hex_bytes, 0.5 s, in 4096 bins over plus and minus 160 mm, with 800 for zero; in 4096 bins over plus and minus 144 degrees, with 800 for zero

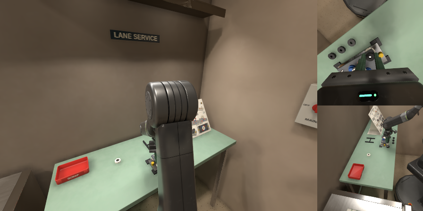R 4 545 556, 0 100 0, -100 0 -6, 25. Base. Camera 606, 0 35 94, 100 0 0

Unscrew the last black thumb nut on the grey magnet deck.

7FA7FA7FB8008007F9A21800800800
